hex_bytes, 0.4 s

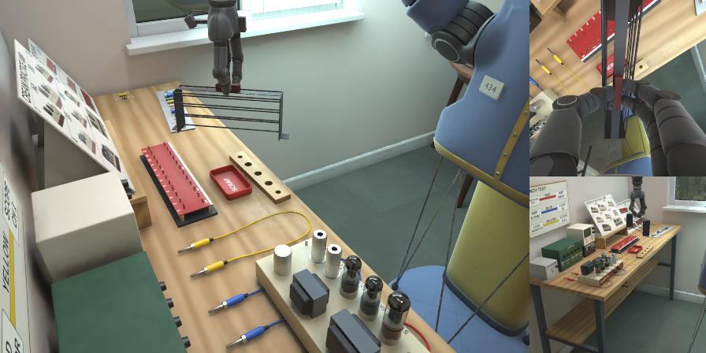R -92 347 898, 0 100 1, 17 -1 99, 7, tips 0 -15 175, 15 14 178, -15 15 178. Base. Camera 632, -1 57 82, 100 1 0

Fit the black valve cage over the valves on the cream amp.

4E749A7777F5809A9BFFF800800800800800800800800800800800800
